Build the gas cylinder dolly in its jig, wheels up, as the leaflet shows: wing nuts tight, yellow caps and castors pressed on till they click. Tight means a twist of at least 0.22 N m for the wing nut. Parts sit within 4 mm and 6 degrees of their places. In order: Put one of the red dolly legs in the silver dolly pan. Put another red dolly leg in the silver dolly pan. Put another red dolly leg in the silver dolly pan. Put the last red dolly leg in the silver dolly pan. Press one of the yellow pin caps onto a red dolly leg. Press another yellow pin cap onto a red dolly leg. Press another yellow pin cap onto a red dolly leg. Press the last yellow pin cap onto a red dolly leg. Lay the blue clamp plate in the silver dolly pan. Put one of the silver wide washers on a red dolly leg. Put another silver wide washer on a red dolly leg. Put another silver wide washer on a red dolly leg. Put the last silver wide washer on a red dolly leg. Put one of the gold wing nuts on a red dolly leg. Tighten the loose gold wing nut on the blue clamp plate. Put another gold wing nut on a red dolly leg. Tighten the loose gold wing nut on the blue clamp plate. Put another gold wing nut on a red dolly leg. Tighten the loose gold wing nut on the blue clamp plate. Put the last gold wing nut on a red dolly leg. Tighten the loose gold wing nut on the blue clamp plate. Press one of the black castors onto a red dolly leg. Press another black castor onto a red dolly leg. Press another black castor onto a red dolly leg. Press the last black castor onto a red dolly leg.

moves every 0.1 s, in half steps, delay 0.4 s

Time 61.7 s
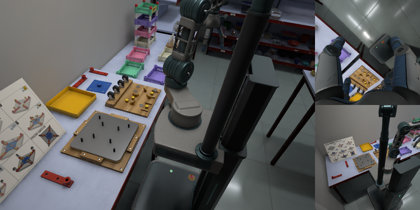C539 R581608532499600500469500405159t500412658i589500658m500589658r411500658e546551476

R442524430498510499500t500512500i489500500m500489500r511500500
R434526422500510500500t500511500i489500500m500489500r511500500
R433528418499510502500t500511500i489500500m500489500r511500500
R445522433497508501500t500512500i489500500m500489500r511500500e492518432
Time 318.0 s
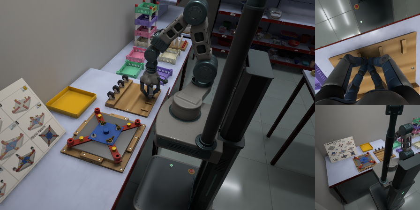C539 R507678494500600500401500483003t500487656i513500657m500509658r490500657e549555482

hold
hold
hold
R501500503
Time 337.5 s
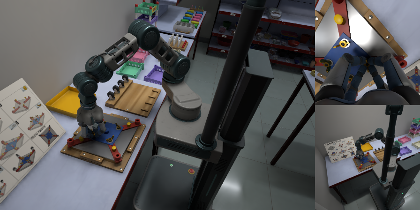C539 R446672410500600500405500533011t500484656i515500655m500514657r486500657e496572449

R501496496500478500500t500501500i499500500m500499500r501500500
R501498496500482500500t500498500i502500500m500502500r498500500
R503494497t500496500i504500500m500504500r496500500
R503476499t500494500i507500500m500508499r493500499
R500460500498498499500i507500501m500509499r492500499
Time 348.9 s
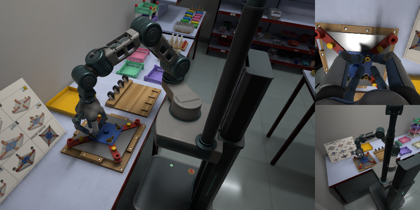C539 R446665410500600500442500582030t500476657i524500657m500524658r475500657e498569450

R500498500500414500500e502502501
R500500500500414500500
R500500500499414502500
R500500500499414502500
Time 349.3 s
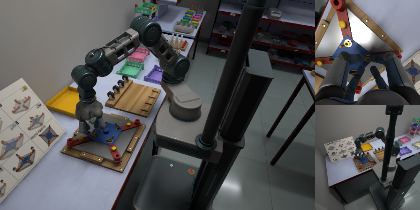C539 R446665410500600500406500533030t500476657i524500657m500524658r475500657e498569450

R500500500502414501500
R500500500502414501500
R500500500500414500500
R499498502500414500500e500504500
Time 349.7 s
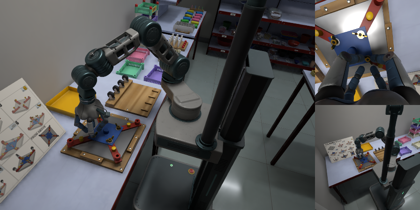C539 R446665410500600499404500472030t500476657i524500657m500524658r475500657e498569450

R500500500500414500500
R500500500500414500500
R500500500500414500500
R500500500500414500500
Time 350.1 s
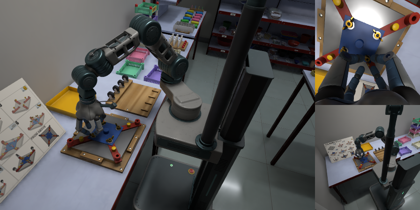C539 R446665410500600500438500422030t500476657i524500657m500524658r475500657e497568450

R500500500500414500500
R501500498500414500500
R500500500499414502500e504502501
R500500500499418502500
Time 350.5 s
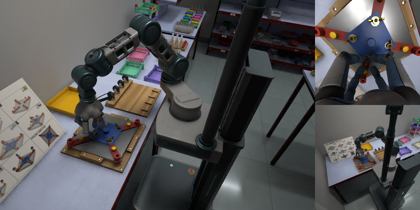C539 R446665410500600500495500400030t500475657i524500657m500524658r475500657e497568450

R502504501502434501500
R501514498502452501500
R500530500500474500500
R501540503500490500500
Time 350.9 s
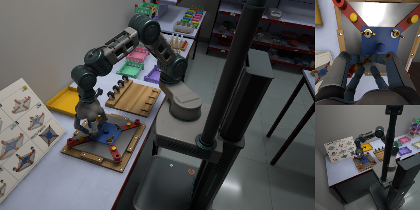C539 R446665410500600499554499416030t500475657i524500657m500524658r475500657e497567450

R499530502
hold
R500500500
hold
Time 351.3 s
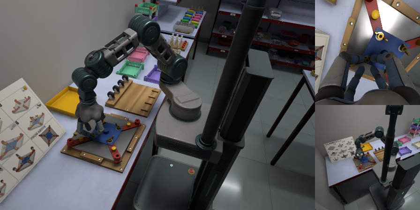C539 R446668410500600500580500441030t500475657i524500657m500524658r475500657e496568449

hold
R500500500t500505500i495500500m500495500r504500501
hold
Rt500505500i495500500m500495500r504500500
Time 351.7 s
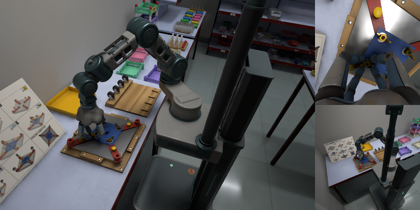C539 R446672410500600500581500441030t500475657i524500657m500524658r475500657e495570448

Rt500505500i495500500m500495500r506500500
Rt500505500i495500500m500495500r506500500
Rt500505500i495500500m500495500
Rt500501500i495500500m500494500
Rt500503499i496500498m500496498r505500498
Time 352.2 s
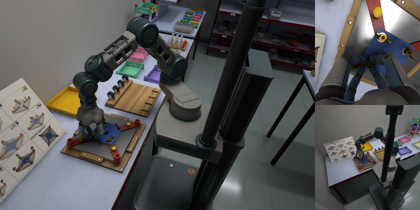C539 R446672410500600500581500441021t500480657i520500658m500520658r479500658e495570448

Rt500509495i487500493m500488493r514500493
Rt500514492i480500488m500481488r521500488
R500500500500522500500t500511494i484500491m500484491r517500491
R500500500500562500500
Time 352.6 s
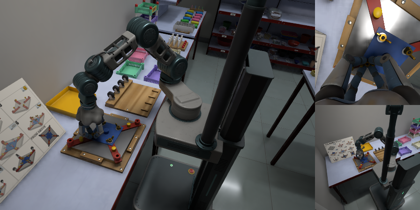C539 R446672410500600500581500441013t500483658i516500659m500516659r482500658e495570448

R500498500500594500500
R500498500500604500500i484500491m500484491r517500491e506508502
R500498500500606500500t500512493i482500489m500482489r519500489
R500498500500606500500t500514493i480500488m500479488r521500488
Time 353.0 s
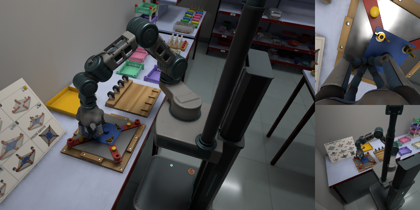C539 R446672410500600500574500433011t500485657i515500657m500515657r484500658e495570448

R500500500500592500500t500514492i479500487m500478487r523500486
R500498500500566500500
R500498500498538499500
R500498500498518499500
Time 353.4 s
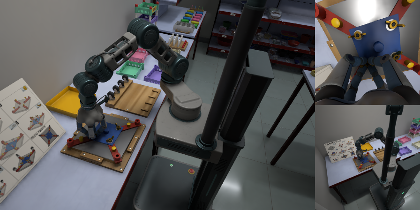C539 R446672410500600500510500400011t500485657i515500657m500515657r484500657e495571448

hold
hold
hold
hold
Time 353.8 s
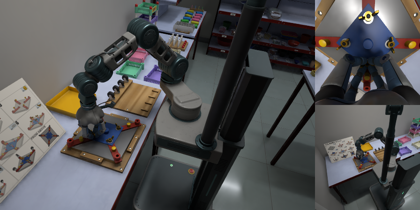C539 R446672410500600500470500405010t500485657i515500657m500515657r484500657e495571448

hold
R500496500
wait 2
R500496500500486500500t500507497i489500494m500489494r512500494
R500494500500474500500t500501500i499500500m500501500r499500500
R500494500500480500500t500498500i502500500m500502500r498500500
R502490501500492500500t500496500i504500500m500504500r496500500
R502474501t500489499i511500499m500510499r490500499
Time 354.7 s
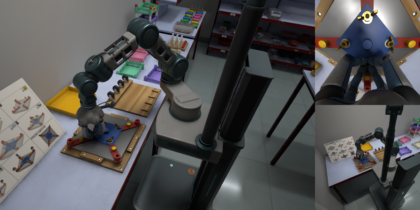C539 R446672410500600500469500405010t500485657i515500657m500515657r484500657e495570448

R501460503t500486500i514500500m500514500r487500500
R502456516500506500500t500489500i511500500m500511500
R503462536500514500500r494500500
R508474572501526498500
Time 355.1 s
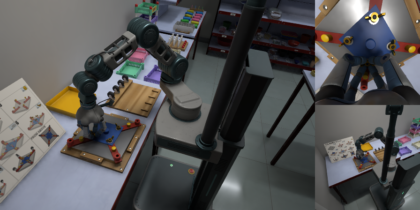C539 R446671410500600500482500402015t500483657i517500658m500517658r482500658e495570449

R512484601501536496500e538484556
R514490619500542496500e541490561
R516490624500546496500
R515492626500546496500
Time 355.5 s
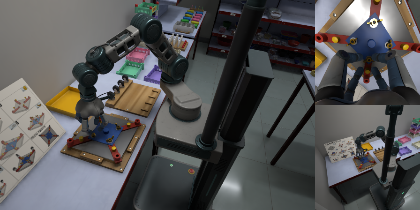C539 R446663413500600499477499403041t500470657i530500657m500530657r470500658e499566452

R515492626501546496500
R515492626501546496500
R513492625501546496500
R513492621501544496500
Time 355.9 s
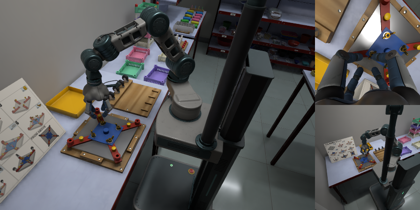C539 R449660436502600499451500413042t500469657i530500657m500530657r469500657e506563464

R512492612501540496500
R511494588501532496500
R506496560503522499500
R504498529503510499500
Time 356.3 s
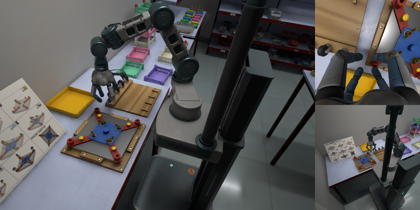C539 R452658462504600498425502434042t500469657i530500657m500530657r469500657e513561475

R501498509
hold
hold
R500500500
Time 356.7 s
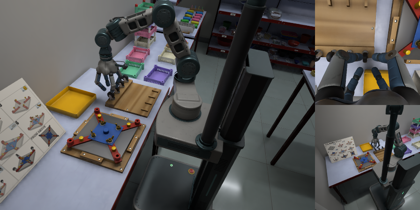C539 R454657481505600498412504453042t500469657i530500657m500530657r469500657e515560482

hold
hold
R500502500
hold
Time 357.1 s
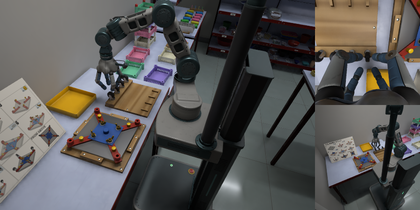C539 R454657482506600498411504454042t500469657i530500657m500530657r469500657e515560482

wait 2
R500518500e497510503
R498538499e489516502
R498554499e480518503
R498558499e478518502
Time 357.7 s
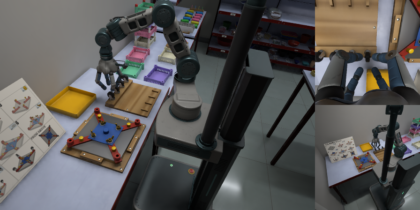C539 R454657482506600498411504454042t500469657i530500657m500530657r469500657e515560482

R500548500e482516502
R500532500e489510502
R500514500e494504500
Re498500499
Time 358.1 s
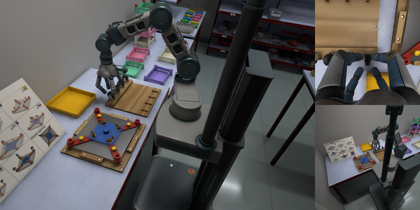C539 R454665482506600498411504454042t500469657i530500657m500530657r469500657e513563482

hold
hold
Rt500504500i495500500m500495500r505500500
hold
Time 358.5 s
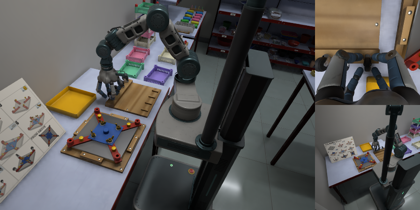C539 R454671482506600498411504454042t500469657i530500657m500530657r469500657e510565482

Rt500504500
Rt500504500i495500500m500495500r505500500
Rt500504500i495500500m500495500r505500500
Rt500504500i495500500m500495500r505500500
Rt500504500i495500500m500498500r502500500
Rt500504498i493500497m500493497r507500497
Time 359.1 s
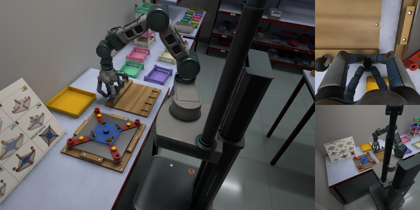C539 R454671482506600498411504454034t500473657i526500657m500526657r474500657e510565482

Rt500512494i480500489m500479489r521500489
Rt500520488i468500479m500467479r533500479
R500490500t500522487i466500477m500466477r535500477
R500470500t500520488m500467478
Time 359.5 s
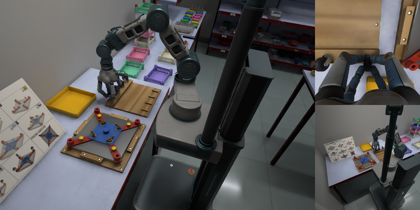C539 R454671482506600498411504454027t500477658i522500658m500523658r477500658e510565482

R499448502
R497432501501500503500t500519489
R490438487501508503500
R481462467501526503500
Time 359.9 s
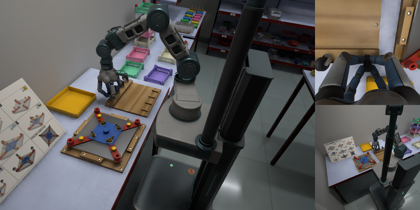C539 R454670482506600498411504454021t500480655i520500656m500520656r479500656e510565482

R470484439503546503500
R464496417503564503500
R462500406503572503500e470512462
R462502406501572503500
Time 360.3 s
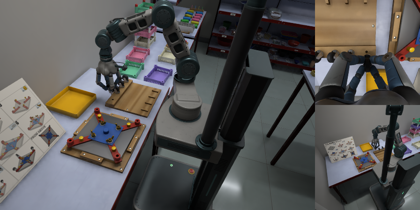C539 R453658481504600498409503458021t500480655i520500656m500520656r480500656e515561482

R467502419501562503500
R474502440499546502500
R484502464499530502500
hold
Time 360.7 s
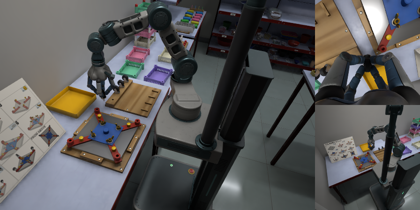C539 R445657464501600500400501502021t500480655i520500656m500520656r480500656e510561476

hold
hold
hold
R500502500t500523487i462500472m500462473r538500473
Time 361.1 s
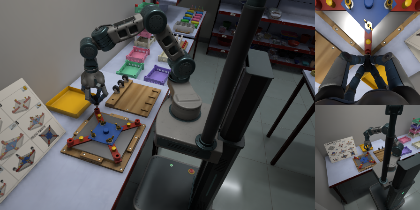C539 R441657453500600500405500531021t500480655i520500656m500520656r480500656e505563470

R500506500t500529481i455500461m500455462r545500462
R500510500i454500460m500454461r546500461
R500512500t500530480m500454460r546500460
R500510500
